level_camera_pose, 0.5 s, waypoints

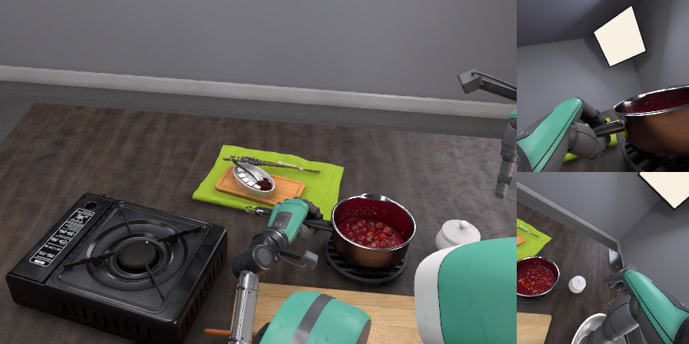R 404 481 679, 0 100 0, 44 0 90, 96, tips 15 -12 123, 21 106 124, 4 106 125, -13 107 122, -28 104 102. L 155 764 860, 57 64 51, -12 68 -72, 0, tips 15 -39 123, 22 -51 125, 5 -47 122, -12 -48 122, -27 -48 109. Camera 831, 2 59 80, 100 -4 0
R601620420500600500544500590096t500500500i500500500m500500500r500500500l500500500 L539691465557564551488568428000t500500500i500500500m500500500r500500500l500500500

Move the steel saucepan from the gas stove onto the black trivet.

L539692465558564551489568427029t500518502i502478501m500477503r500480500l500474500
